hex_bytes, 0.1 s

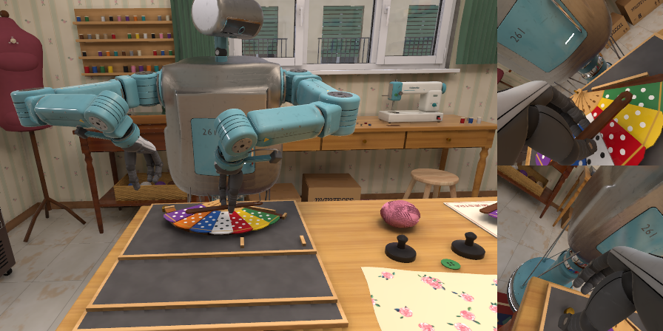R -278 282 764, -1 100 0, 37 0 93, 42, tips 15 18 125, 21 75 126, 4 75 126. L -49 314 678, -5 100 -2, 26 0 -97, 14, tips 15 -31 124, 21 -60 125, 4 -59 126. Base. Camera 385, 0 30 95, 100 1 0

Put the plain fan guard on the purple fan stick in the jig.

8008008008008008008ED80080080080080080080080080076270E8077FD7D3764FEF800800800800800800800800800800800800
